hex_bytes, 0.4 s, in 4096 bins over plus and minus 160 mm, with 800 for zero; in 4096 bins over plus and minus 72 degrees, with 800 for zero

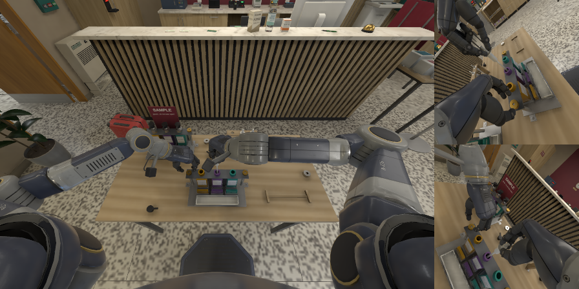R -1 464 295, -6 100 4, -50 -7 86, 3, tips 15 36 124, 24 54 126, 6 54 123, -10 43 56, -22 42 51. L -126 551 296, 0 100 0, -98 0 -20, 30, tips 16 -24 124, 23 -69 126, 6 -70 125, -10 -41 66, -22 -39 60. Base. Head 0 52. Camera 724, 0 79 61, 100 0 0

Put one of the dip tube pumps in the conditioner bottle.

7DE7D2A6B800800800FFF800800800800800800800800800800800800800800800800800800800800800B00800800800800800800800800800800800800800800800800800800800800
